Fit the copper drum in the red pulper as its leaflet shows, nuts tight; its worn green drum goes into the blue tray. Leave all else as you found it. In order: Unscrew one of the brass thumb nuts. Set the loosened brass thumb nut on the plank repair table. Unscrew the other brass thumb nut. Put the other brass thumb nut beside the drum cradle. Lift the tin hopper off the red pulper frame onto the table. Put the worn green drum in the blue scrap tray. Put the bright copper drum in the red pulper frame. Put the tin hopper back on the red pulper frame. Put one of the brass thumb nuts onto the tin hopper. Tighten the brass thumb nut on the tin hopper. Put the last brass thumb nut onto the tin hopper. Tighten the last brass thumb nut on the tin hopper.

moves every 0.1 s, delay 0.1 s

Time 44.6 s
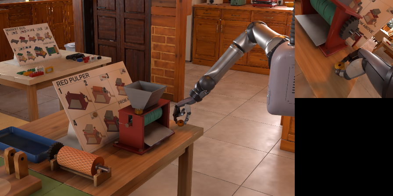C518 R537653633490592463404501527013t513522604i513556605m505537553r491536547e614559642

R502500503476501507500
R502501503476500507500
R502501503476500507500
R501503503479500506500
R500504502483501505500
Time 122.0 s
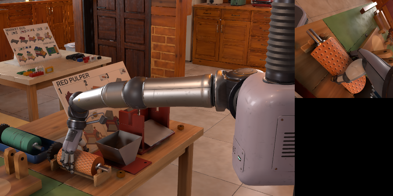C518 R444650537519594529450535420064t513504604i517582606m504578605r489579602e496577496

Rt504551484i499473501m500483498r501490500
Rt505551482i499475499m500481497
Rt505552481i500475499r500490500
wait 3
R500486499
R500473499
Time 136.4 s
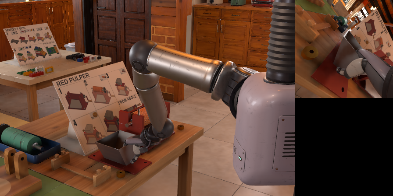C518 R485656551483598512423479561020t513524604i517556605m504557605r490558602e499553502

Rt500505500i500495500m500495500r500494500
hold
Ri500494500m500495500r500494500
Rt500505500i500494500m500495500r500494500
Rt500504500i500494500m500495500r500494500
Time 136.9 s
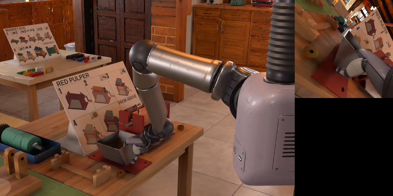C518 R485656551483598512423479561012t513527604i517552606m504552605r490552603e499553502

Rt500504500i500494500m500495500r500494500
Rt500505500i500493500m500495500r500498499
Rt500505500m500494500r500499499
Rt500505500i500498499m500499499r500500499
Rt501508497i499492497m500496498r500498499
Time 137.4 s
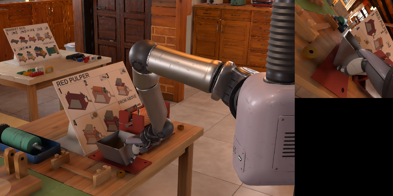C518 R485656551483598513423479561000t513533605i518545606m503546607r490548602e499553502

Rt503525487i498482492m500491495r500496498
Rt506538473i498473485m501486492r501493497
Rt507540469i497471482m501485491r501493497
R501501499t507540469i496470482m502484491
Rr501493497
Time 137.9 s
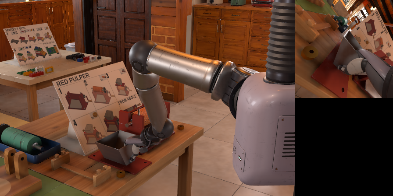C518 R485656551483598512423479561000t513536604i518544606m503546605r490547602e499553502

Ri497475486m500502500r500506500
Rm499503499r500509500
Rt507539470m498504499r500510499
Ri497472485m498501498r500504500
Rt507537471i497472484m498498498r500498500
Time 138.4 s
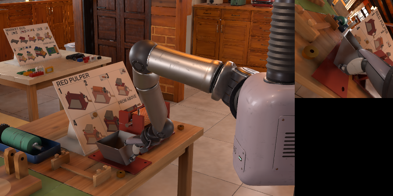C518 R486656551484598512423480561000t513538603i518546607m503550605r490556601e499553502

Rm500497499r500495501
hold
hold
hold
hold
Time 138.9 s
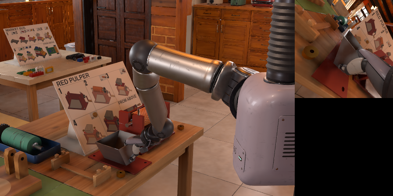C518 R486656551484598512423480561000t513538603i518546606m502549605r490552602e499553502

R500493500e499497496
R500486500
R500476500m501497501r500499500
R500468499m502495501
R500465499m503492500r500498499
R501465498m502491499r500497499
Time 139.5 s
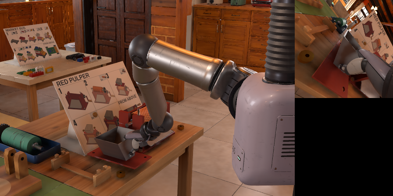C518 R485649551484598512423480561000t513538603i518546606m504548607r490551602e500546500

R501474499m501490496r500497498
Rm499490494
hold
hold
hold
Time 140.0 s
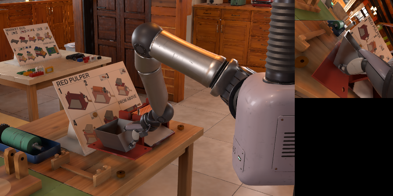C518 R485643551484598512423480561000t513537603i518545606m504547607r489550601e501541498

R500482499502502501500
R501465500502503501500
R501446500502505502500
R502435500501507502500
R502429502501508502500
R502427504501510501500
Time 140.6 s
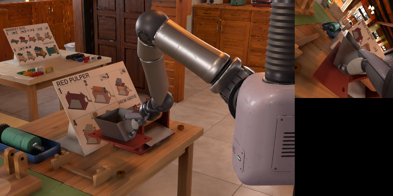C518 R485630551484598513426479564000t513537603i518545606m504547607r489550601e505530493

R503428509501514501500
R503432513501519501500
R503440518501523502500
R503450522502525502500
R503465524502525502500
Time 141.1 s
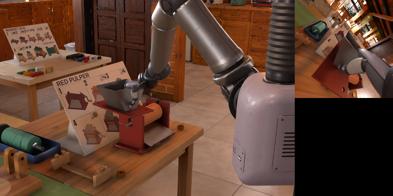C518 R486602556487598517443479580000t513537603i518545606m504547607r489550601e521510482

R502479525502525501500
R502490526501525501500
R502494527502525501500
R503496528502525501500
R503497527502525501500
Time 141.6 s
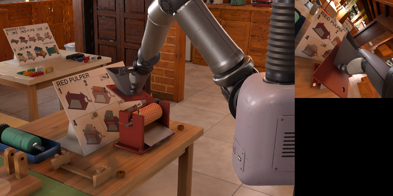C518 R487596568493598521474478594000t513537603i518545606m504547607r489550601e515514480

R503497527502525501500
R503497527502526501500
R503497528502526500500
R503497528502525500500e482526517
R503499528502525500500
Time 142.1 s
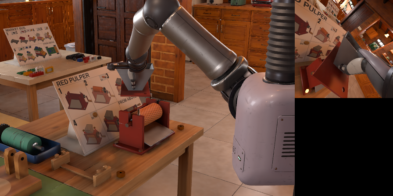C518 R488596578499597523504477597000t513537603i518545606m504547607r489550601e508522482

R503502527502525500500
R503506525502525500500
R502511523502525500500
R502519519502524500500
R502526516502522500500
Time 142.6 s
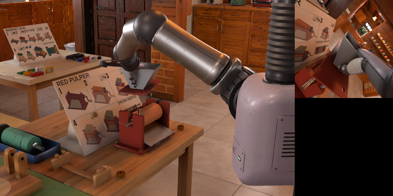C518 R489599589507597522537477590000t513537603i518545606m504547607r489550601e503533491

R502528511502518499500
R502526506502514499500
R502518502502509499500
hold
hold
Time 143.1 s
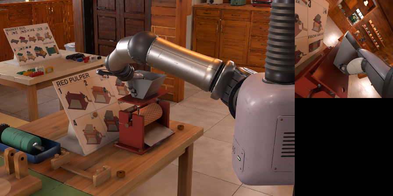C518 R490610594513597521558475578000t513537603i518545606m504547607r489550601e499548499

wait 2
R501497499
hold
R501498499501500499500
R501500498
R501502498
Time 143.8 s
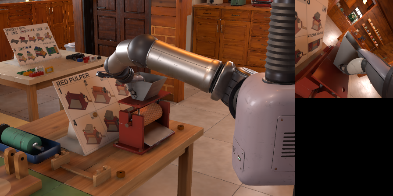C518 R490611594513597521559475577000t513537603i518545606m504547607r489550601e499549500

R501504499
R501505499
R501505499500499499500
R501505499
R500504499
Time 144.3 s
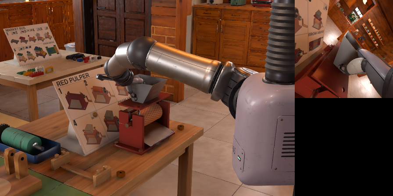C518 R490614594514597521558475577000t513537603i518545606m504547607r489550601e499551500

R501504499501500498500
R500504498
R501505498
R501505498
R501505498
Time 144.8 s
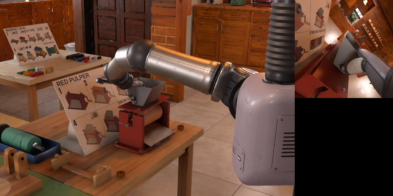C518 R490617594515597521558474577000t513537603i518545606m504547607r489550601e498553501

R501505499
R501505499
R501504499
R501503498
hold
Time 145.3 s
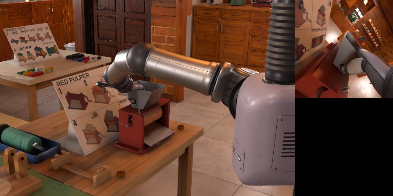C518 R490620594515597521558474578000t513537603i518545606m504547607r489550601e498555501

R501499498
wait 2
R501501499500500500500t505529482i498480490m499500499r500501501
Rt501509496i499494498m500500499r500500501
Rt500499500i500501500m500501500r500501500
Rt500498500i500502500m501501500r500502499
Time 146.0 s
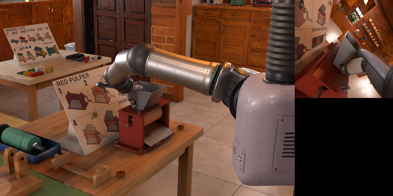C518 R490620594514597520558475578000t513536603i518546607m504548606r489551602e498555502

Rt500497500i500503500m501503500r500504499
R501501499t500496500i500505500m500504500r500505500
Rt500486500i500514499m500511499r500515501
Rt500487501i500514498m499509499r500516501
Ri500511497m499506499r501515500
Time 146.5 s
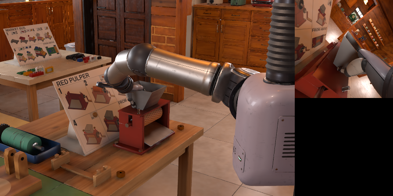C518 R490620594515597521558475578016t513527604i518556606m505555606r489560602e498555501

Ri500502499r500505500
Ri500498501r500499500
Ri500496501r500495500
Rr500494500
Rt500499500r500493500
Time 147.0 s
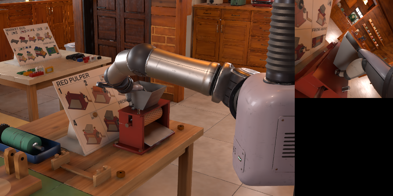C518 R490620594515597521558474578026t513521604i518559605m504559605r490567602e498555501

R501499499r500493500
R500489498t500498500
R500477498
R499461496t500500501
R499451495t500501500
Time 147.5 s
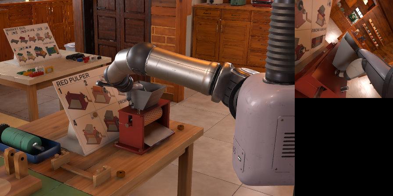C518 R489616594515597521558475578027t513519604i518558605m504559605r490559602e499552500

R499448495t500501500
R499452496
R499467497
hold
hold
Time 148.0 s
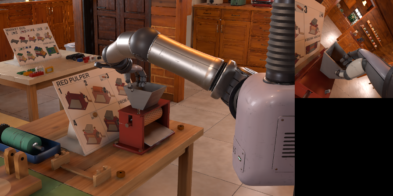C518 R489599593515597521558475578026t513520604i518558605m504559605r490559602e500543498

R501497499
hold
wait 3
Rt500499501i500502501m500499499
Rt500492501i499510502m500490493r500495498
Rt500481501i497521501m501481480r501482487
